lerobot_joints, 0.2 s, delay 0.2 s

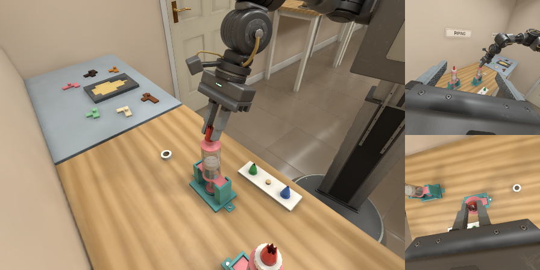R joints 119 38 -120 99 -66 -3 -21, 631 -327 224, 42 -7 -91, -17 -99 0, 20. L joints 70 54 -29 139 -49 -10 -71, 471 137 458, 53 -84 -7, -84 -53 -9, 110. Torso joints 763. Base. Camera 903 -94 536, -54 -52 -67, -66 75 -6
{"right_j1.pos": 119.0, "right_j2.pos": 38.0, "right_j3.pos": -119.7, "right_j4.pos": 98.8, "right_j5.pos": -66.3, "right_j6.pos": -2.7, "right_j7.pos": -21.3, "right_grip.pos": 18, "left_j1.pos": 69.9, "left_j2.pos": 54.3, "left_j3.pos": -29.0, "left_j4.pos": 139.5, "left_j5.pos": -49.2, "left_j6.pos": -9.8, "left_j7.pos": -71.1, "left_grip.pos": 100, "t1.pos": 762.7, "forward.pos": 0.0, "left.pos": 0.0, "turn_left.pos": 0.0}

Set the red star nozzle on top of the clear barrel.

{"right_j1.pos": 119.0, "right_j2.pos": 38.0, "right_j3.pos": -119.7, "right_j4.pos": 98.9, "right_j5.pos": -66.3, "right_j6.pos": -2.7, "right_j7.pos": -21.3, "right_grip.pos": 34, "left_j1.pos": 69.9, "left_j2.pos": 54.3, "left_j3.pos": -29.0, "left_j4.pos": 139.5, "left_j5.pos": -49.2, "left_j6.pos": -9.8, "left_j7.pos": -71.0, "left_grip.pos": 100, "t1.pos": 762.8, "forward.pos": 0.0, "left.pos": 0.0, "turn_left.pos": 0.0}
